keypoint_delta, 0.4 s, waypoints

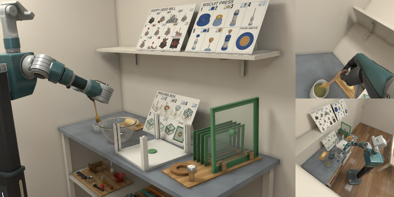R -399 464 2046, 15 90 40, 35 -43 83, 0, tips 15 38 124, 16 54 125, 7 45 63, -10 43 56, -22 41 51. Base. Camera 710, -1 23 97, 100 5 0

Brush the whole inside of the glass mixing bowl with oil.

R497413502506506475514505481t501512496i502490496m500499501r500499500l501499501 B500500500
